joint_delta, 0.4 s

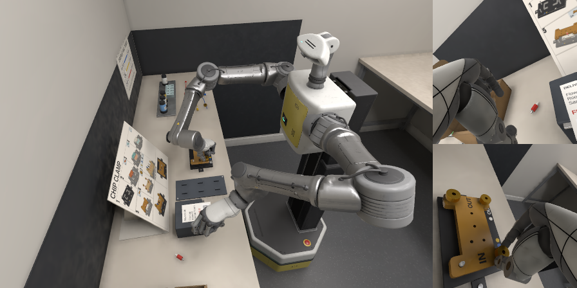R joints 98 20 -103 71 -61 100 15, 524 -4 53, 0 0 -100, -68 -74 0, 4, tips 17 38 132, 17 69 133, 7 48 68, -11 46 60. L joints 114 95 -122 128 -144 58 -82, 566 420 142, 32 11 -94, -89 -32 -33, 34, tips 14 -16 125, 16 -86 127, 7 -47 80, -11 -43 71. Torso joints 727. Base. Camera 571 818 891, -9 -73 -67, -99 14 -2

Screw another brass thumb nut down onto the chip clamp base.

R464548507492621432735496t507546470i511450467m500500500r500500500 L501503500502500500499501t500501500i500500500m500500500r500500500 B500500500
